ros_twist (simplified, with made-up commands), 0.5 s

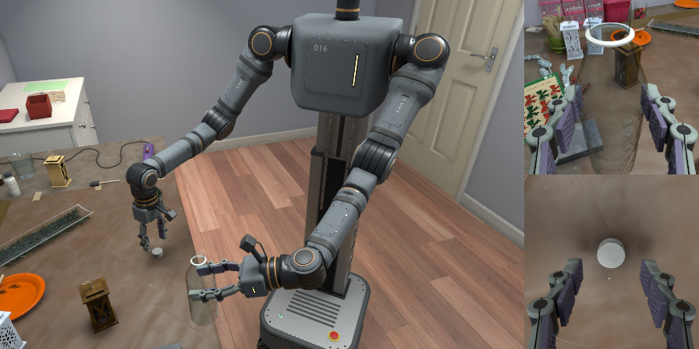R 464 -418 60, 0 0 -100, 100 -8 0, 55. L 655 -111 211, 33 -91 -26, -94 -35 0, 56. Camera 1093 231 807, -78 -36 -52, -42 91 0

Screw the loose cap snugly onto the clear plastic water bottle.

right_twist: {linear: {x: -0.001, y: 0.000, z: -0.064}, angular: {x: 0.00, y: 0.00, z: 0.00}}
right_gripper: {position: 0.055}
left_twist: {linear: {x: 0.000, y: 0.000, z: 0.000}, angular: {x: 0.00, y: 0.00, z: 0.00}}
left_gripper: {position: 0.053}
